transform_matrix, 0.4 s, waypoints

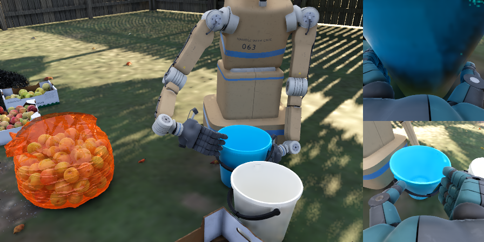R 519 -279 274, -20 88 -43, 96 26 7, 96, tips 0 -63 180, 43 59 184, 14 59 184, -14 59 184, -43 59 184. L 456 -79 97, 34 -94 -7, -94 -34 -2, 156, tips 0 115 167, 43 -113 170, 14 -113 170, -14 -113 170, -43 -113 170. Camera 1756 -476 984, -90 3 -44, 5 100 -2
right matrix: -0.169 0.964 -0.203 0.519 0.398 0.255 0.881 -0.279 0.902 0.068 -0.427 0.274; gripper: 0.096; thumb: 0.000 -0.063 0.180; index: 0.043 0.059 0.184; middle: 0.014 0.059 0.184; ring: -0.014 0.059 0.184; little: -0.043 0.059 0.184
left matrix: 0.008 -0.939 0.344 0.456 -0.072 -0.344 -0.936 -0.079 0.997 -0.017 -0.071 0.097; gripper: 0.156; thumb: 0.000 0.115 0.167; index: 0.043 -0.113 0.170; middle: 0.014 -0.113 0.170; ring: -0.014 -0.113 0.170; little: -0.043 -0.113 0.170

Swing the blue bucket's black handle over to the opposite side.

right matrix: 0.433 0.899 -0.064 0.517 0.311 -0.082 0.947 -0.290 0.846 -0.430 -0.316 0.259; gripper: 0.097
left matrix: 0.005 -0.942 0.336 0.456 -0.073 -0.336 -0.939 -0.079 0.997 -0.019 -0.071 0.097; thumb: 0.000 0.114 0.167; index: 0.043 -0.114 0.170
